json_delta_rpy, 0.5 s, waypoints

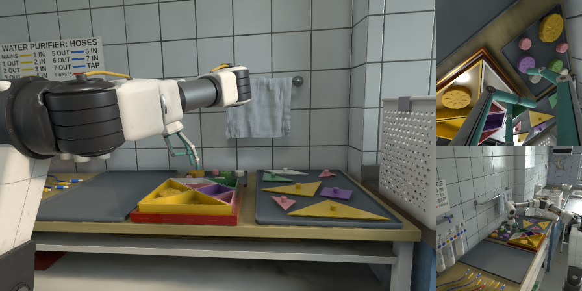R 628 -215 90, 14 -29 -95, 38 -87 32, 94, tips 0 53 155, 45 26 200, -47 27 200. Base. Camera -361 -464 324, 98 13 -15, 12 -99 -4

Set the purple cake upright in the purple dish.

{"arm": {"position": {"x": 63.0, "y": -21.4, "z": -31.5}, "rotation": {"roll": -3.3, "pitch": -0.9, "yaw": 11.4}, "grip": 0.53, "thumb": {"thumb_x": 0.0, "thumb_y": -0.3, "thumb_z": 0.2}, "index": {"index_x": -0.3, "index_y": -0.2, "index_z": 0.0}, "middle": {"middle_x": 0.1, "middle_y": -0.1, "middle_z": 0.0}}, "base": {"forward": 0.1, "left": -0.2, "turn_left": 0.0}}
